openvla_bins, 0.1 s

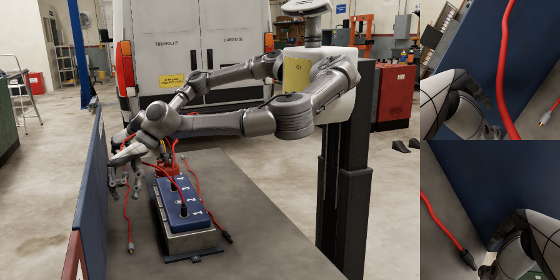R -426 66 1709, -10 63 77, -97 12 -23, 18, tips 15 27 134, 17 74 136, 6 47 80, -11 43 71. L -230 149 962, 4 100 -2, 100 -4 4, 19, tips 15 -26 135, 16 -75 135, 6 -47 80, -11 -43 71. Base. Camera 604, -5 -95 -29

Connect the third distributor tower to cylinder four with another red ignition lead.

128 128 128 128 128 128 44 128 128 128 128 128 128 128 128 128 128 128 128 127 142 137 124 130 127 44 128 128 128 128 128 128 128 128 128 128 128 128 128 128 128
